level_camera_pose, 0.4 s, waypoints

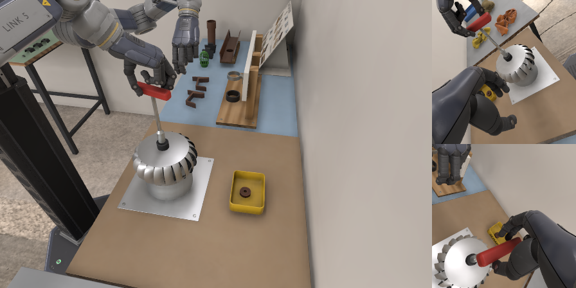R -151 321 527, 1 100 -1, 96 -1 26, 42, tips 13 18 124, 24 75 125, 7 76 125, -10 40 67, -21 39 59. L -103 377 755, 0 100 0, 12 0 99, 42, tips 15 -19 124, 24 -75 125, 6 -75 125, -10 -40 66, -21 -39 60. Base. Camera 665, 0 69 72, 100 0 0
R462580382501600499596499526042t500500500i500500500m500500500r500500500l500500500 L474594439500600500512500599042t500500500i500500500m500500500r500500500l500500500 B500500500

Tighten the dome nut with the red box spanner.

R462580382500600499599500485023t504514498i499494500m499494499r500500497l500501497 Lm500499500r500500499l501500500
